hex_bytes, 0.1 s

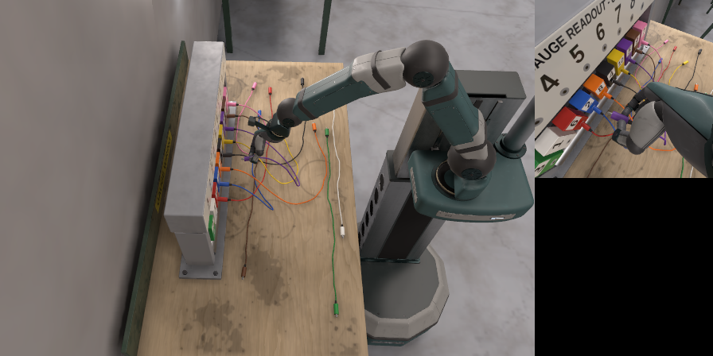R -49 1112 773, -41 75 -52, -11 53 84, 2, tips 18 34 106, 18 57 108, 7 45 63. Base. Camera 1340, 0 84 54, 100 0 0

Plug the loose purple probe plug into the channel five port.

8B183F7AB7E8825894FFF80080D7F98067F37FA800800800800800800
